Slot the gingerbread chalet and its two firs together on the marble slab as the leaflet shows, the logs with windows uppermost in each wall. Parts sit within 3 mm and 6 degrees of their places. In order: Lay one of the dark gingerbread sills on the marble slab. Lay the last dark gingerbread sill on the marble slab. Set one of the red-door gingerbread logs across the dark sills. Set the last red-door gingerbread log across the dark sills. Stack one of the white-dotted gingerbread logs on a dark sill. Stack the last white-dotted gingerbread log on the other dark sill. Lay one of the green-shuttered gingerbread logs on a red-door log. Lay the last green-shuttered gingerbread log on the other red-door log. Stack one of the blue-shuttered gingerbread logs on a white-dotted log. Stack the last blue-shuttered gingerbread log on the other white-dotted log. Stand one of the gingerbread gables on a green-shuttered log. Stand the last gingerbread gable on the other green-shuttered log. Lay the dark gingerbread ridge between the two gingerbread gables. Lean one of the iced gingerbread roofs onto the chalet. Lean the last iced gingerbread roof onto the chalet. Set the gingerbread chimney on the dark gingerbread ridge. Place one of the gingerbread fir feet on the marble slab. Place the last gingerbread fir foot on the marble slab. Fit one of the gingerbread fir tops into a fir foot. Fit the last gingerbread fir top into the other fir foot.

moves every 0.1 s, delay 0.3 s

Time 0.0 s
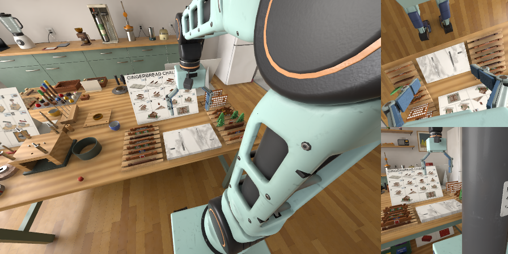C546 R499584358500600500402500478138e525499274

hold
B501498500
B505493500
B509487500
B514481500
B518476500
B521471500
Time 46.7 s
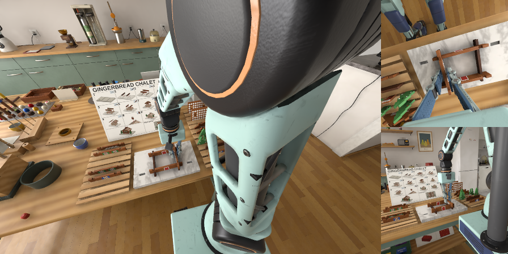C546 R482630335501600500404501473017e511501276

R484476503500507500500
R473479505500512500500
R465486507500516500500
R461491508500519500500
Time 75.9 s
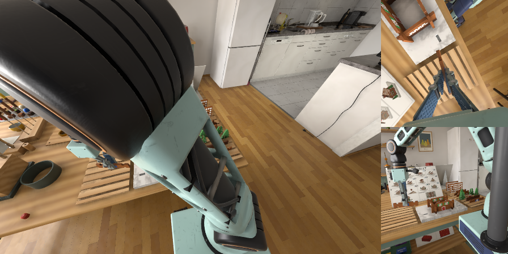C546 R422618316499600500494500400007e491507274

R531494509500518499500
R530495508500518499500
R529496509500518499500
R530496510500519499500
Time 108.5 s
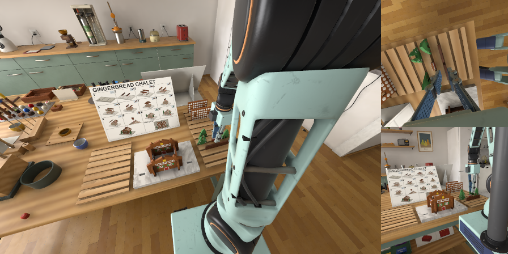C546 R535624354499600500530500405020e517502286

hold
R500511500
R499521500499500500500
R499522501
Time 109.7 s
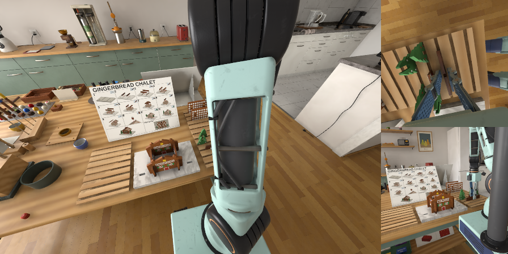C546 R536636355500600500530500405020e513505295

hold
hold
R500498500
R500490500
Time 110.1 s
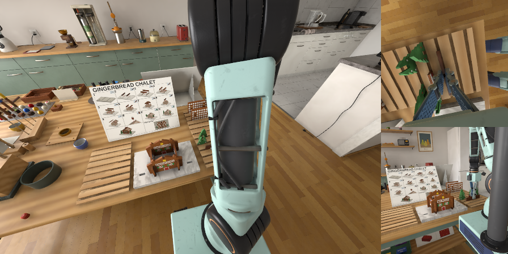C546 R536636355500600499530499405007e513505296

R499481499
R495478498500503500500
R490478496500507499500
R482478494500512499500
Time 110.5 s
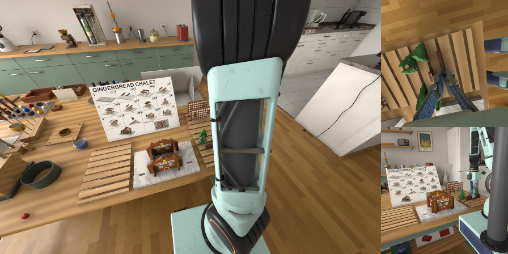C546 R536632354500600500530500405007e515504292

R475479491499516500500
R473481490499518500500
R473484490500518501500
R473485490500519501500
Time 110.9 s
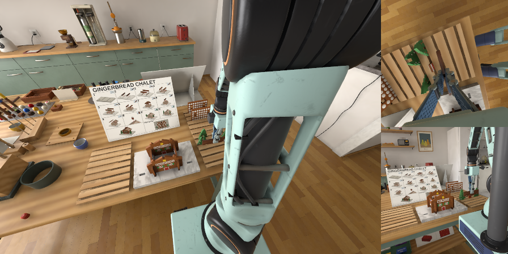C546 R528622352501600500514500401007e520501281

R474486491500519500500
R474487491499518500500
R475487491499519501500
R474487491500519501500
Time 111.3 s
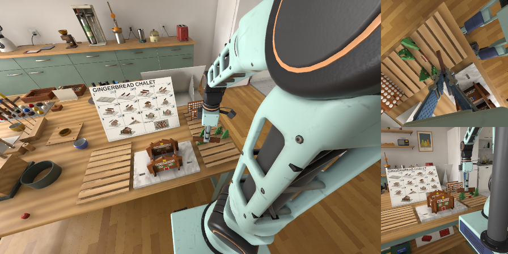C546 R516615348501600500486501401007e528499273

R475488491500518500500
R474489491500519500500
R475490491500519501500
R475490491500518501500
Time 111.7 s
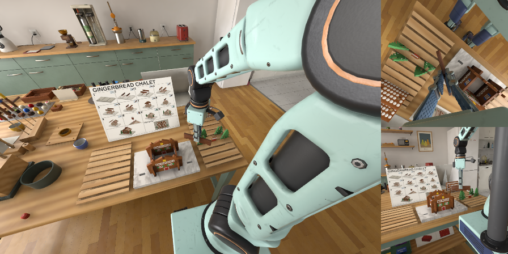C546 R505609344501600500458501409007e532499270

R475490491499518501500
R474490492499518500500
R474490491500518500500
R473491491500519500500
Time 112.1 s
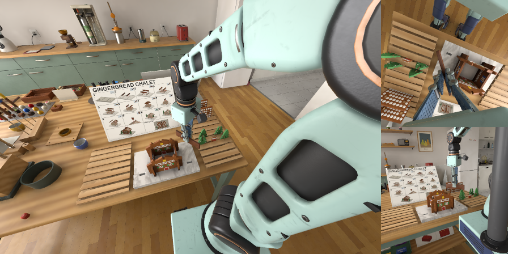C546 R494605339500600500434500425007e533499269

R474492490500519501500
R473493491500519501500
R473493491500518501500
R473497491500517500500
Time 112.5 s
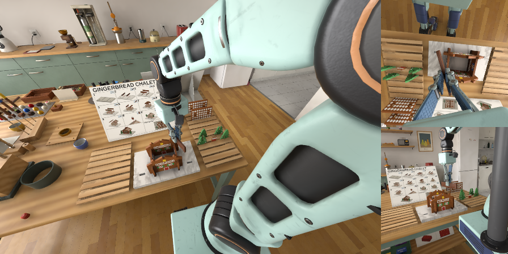C546 R482601335500600500416500446007e531499269

R477502492500514500500
R486507495500509501500
R495510498500504501500
R499507499
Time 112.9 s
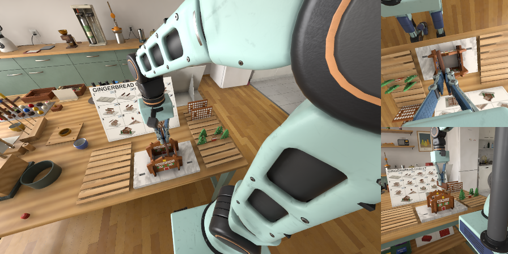C546 R472599332500600501406501467007e528499270

hold
hold
hold
R500502501500499500500
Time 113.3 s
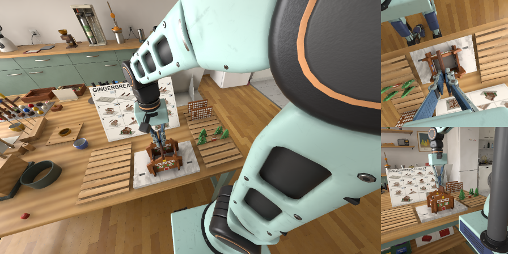C546 R469602331500600500404500473007e525499271

R500505500
R500508500
R500509500
R500508500
R500507500
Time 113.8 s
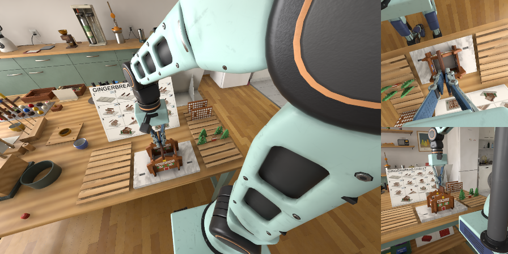C546 R469604331500600500404500472007e524499271

R500507500
R500506500
R500503500
hold
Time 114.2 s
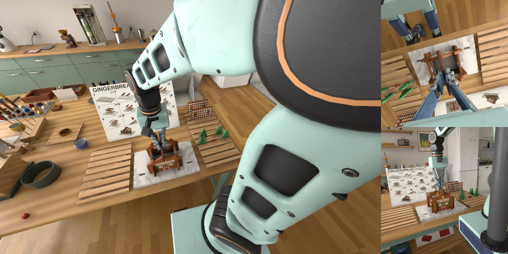C546 R469607331500600500404500472007e523499272

hold
R500500500500500500510
hold
hold
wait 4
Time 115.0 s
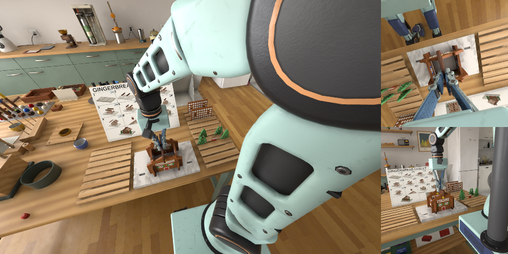C546 R469608331500600501404500472007e522499272

hold
R500499500
R500490500
R500481501500501500500
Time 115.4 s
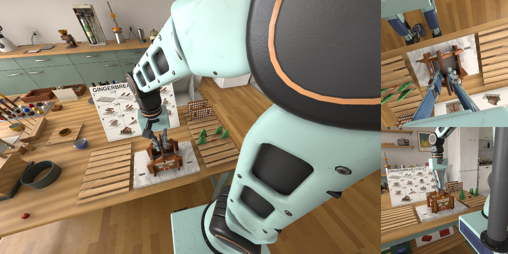C546 R469608331500600501404500472017e522499272

R503477507501504499500
R507476515503508499529
R510481522504513499500
R512488527505516499500
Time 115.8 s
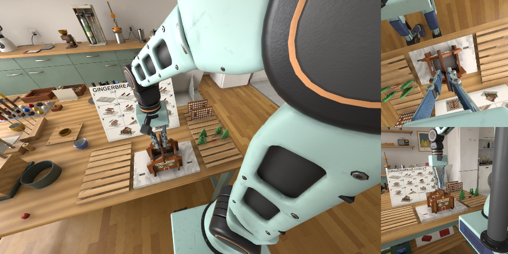C546 R470602332500600501403500474017e525499271

R512494530505517499500
R513496530506517499500
R513498529506517499500
R512499527506517499500
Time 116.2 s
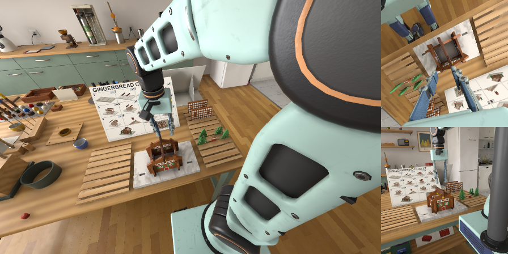C546 R474596341502600507400502493046e525499271

R512500528506518498500
R512501527506518498500
R511502528507517499500
R512503527506517499500e484503507
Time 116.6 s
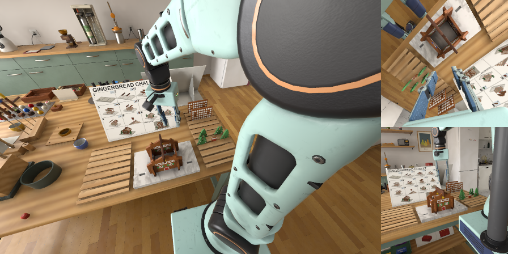C546 R480595356507599515403503523046e520500274

R512503527506517499500
R510503526506517499500
R512503527506518499500
R512505527506517499500
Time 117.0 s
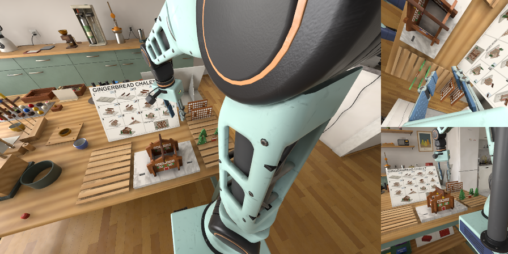C546 R485596368513597521412502548046e513501278

R512505528507517498500
R512506528507517498500
R512507528506517499500
R512507527506517499500
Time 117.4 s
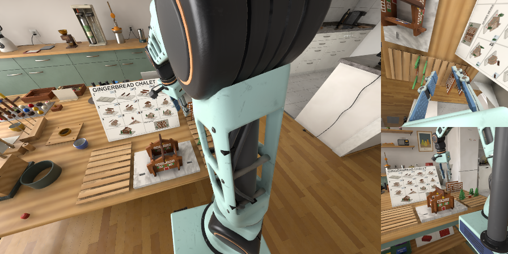C546 R490598380521595524428498570046e505504284

R513508528506517499500
R512509528506516499500
R513512529506516499500
R512514527506515499500
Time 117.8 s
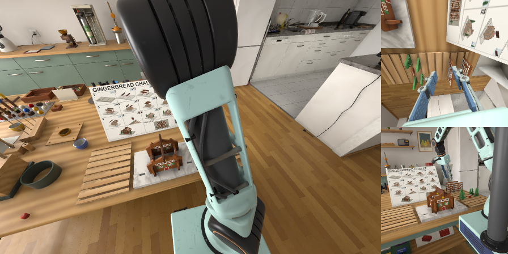C546 R496601392529592525449493586046e495509293

R508515519504511499500
R504513510502505499500
R501507503502501500500
R500502500
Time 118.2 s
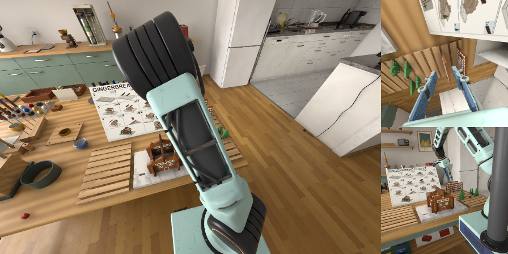C546 R500606402536590525468487594046e489516301

hold
hold
R500509500
R500519501500499501500
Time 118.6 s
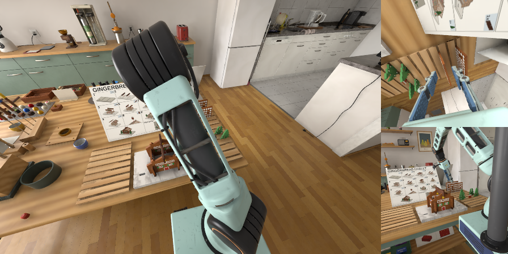C546 R501609404537589525470485594046e487518304

R500526501
R500527500
R500528500
R500526500
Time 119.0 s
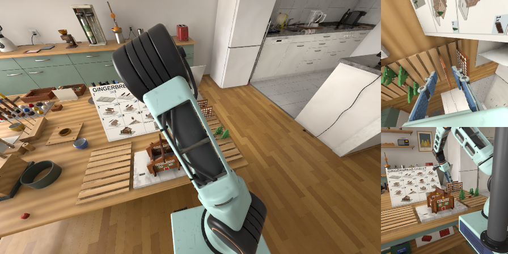C546 R501616404536590526470485594046e485520305

R500522500
R500515500
R500508500
hold
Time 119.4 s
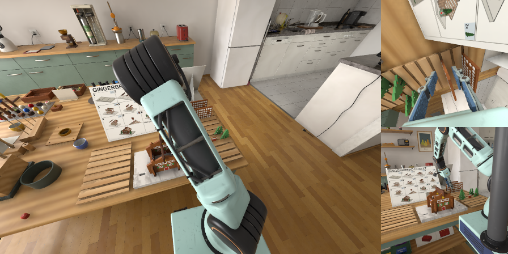C546 R501627404536590526470485594046e482524309

hold
R500500500500499500460
R500500500500499500460
R500500500501500500460
R500500500501500500465
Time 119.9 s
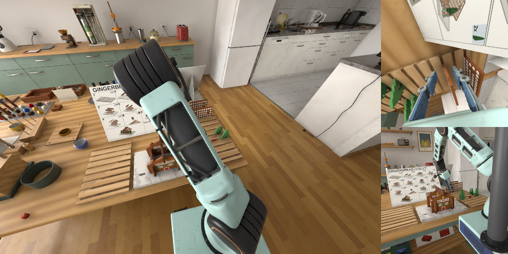C546 R501629404536590526469485594046e482524309

R500500500500500500500
hold
hold
hold
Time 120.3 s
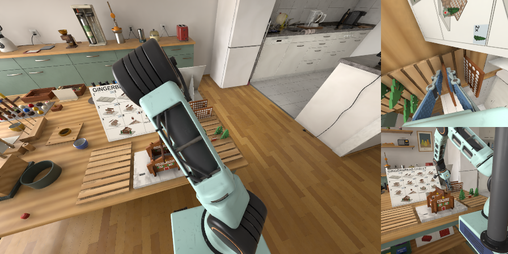C546 R501629404536590527469484594008e482524309

Re507497502
R500499500e511495504
R500492500e510493501
R500483500e508492496
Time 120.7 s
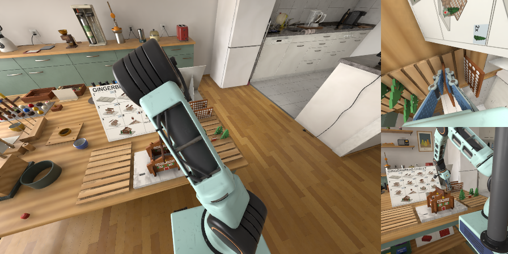C546 R501629404536590526469485594007e483524309

R500478496499499498500
R500479490498497496500
R499481481497493493500
R498483472495489490500
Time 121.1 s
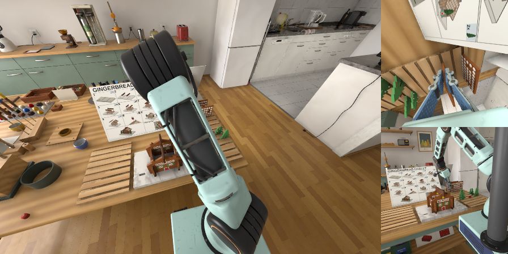C546 R501625404536590526469485594007e486521309

R497485469494487488500
R498487469493487487500
R499490469493488487500
R498491471493488488500
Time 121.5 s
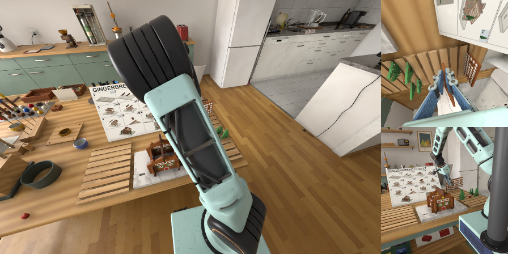C546 R500617395542587527455494589007e487516301

R497491472493488488500
R498492472493488488500
R497493472494488488500
R497493472494487488500
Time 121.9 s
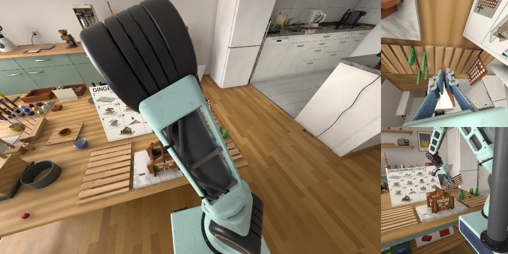C546 R499611380554580528437515577007e488511289

R497493472493487488500
R497493472493488488500
R497494473494488488500
R497495473494488488500
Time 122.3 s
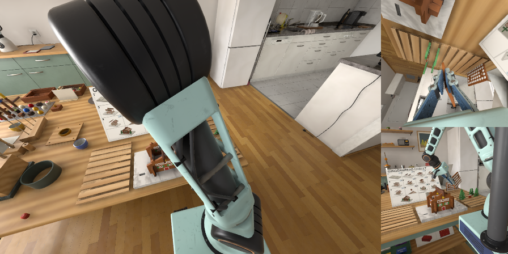C546 R498609369560573533428531563007e490509283

R497495473493488488500
R497495473493488488500
R496495473494487488500
R496496472494488488500
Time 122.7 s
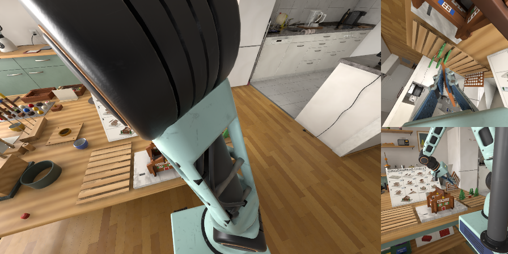C546 R497606355566564539425552542007e494506275

R496497471493488488500
R496497472494488488500
R495498471494488488500
R494499470494488488500
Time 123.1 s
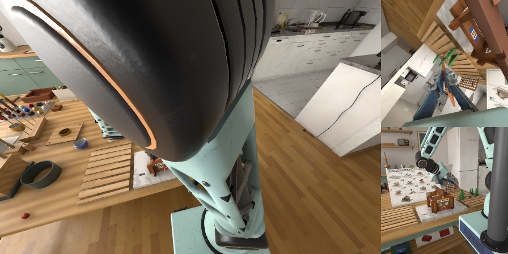C546 R495604343568556547430568521007e498504271

R493500469493488488500e501499497
R492502469493488488500e498500501
R491507469494489489500e490503500
R488513471495491490500e482507496
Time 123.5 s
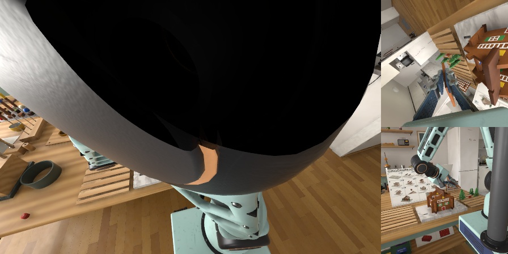C546 R492603329567548556441581502007e499504268

R488515480496494494500e479509496
R491515490498498497500
R495510497
R497504499500500501500
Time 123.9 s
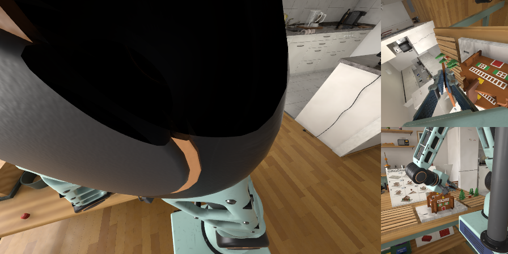C546 R488608317565542563454588488007e493506266

hold
hold
R498506500
R496512499499499500500
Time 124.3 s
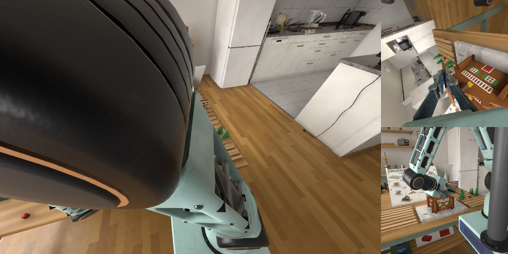C546 R487611316565543563455588487007e489508266

R495511498
R496507498
R497505499
R498504500
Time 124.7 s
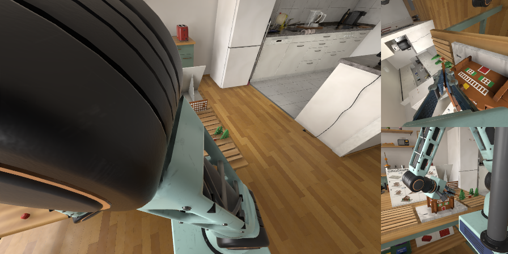C546 R485614316565543563455588486007e486509266

R498504499
R498504499
hold
hold
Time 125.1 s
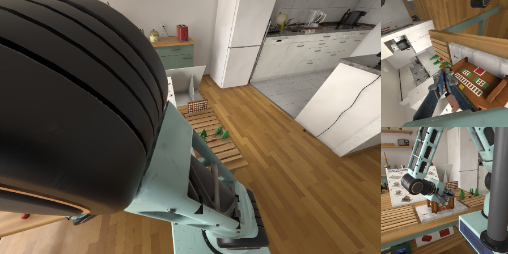C546 R484616316564544563455588486007e484510266

R500501500500500500510
hold
hold
hold
